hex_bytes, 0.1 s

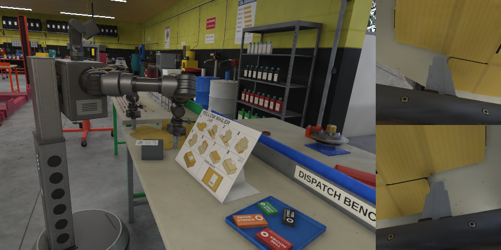R -49 500 1313, -3 100 4, 73 5 -69, 0. L -349 495 1610, 5 100 -3, 73 -6 -68, 0. Base. Camera 1327, 1 28 96, 100 -5 0

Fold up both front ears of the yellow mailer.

7EE7F9834800800800FFF7D17FE838800800800FF5800800800
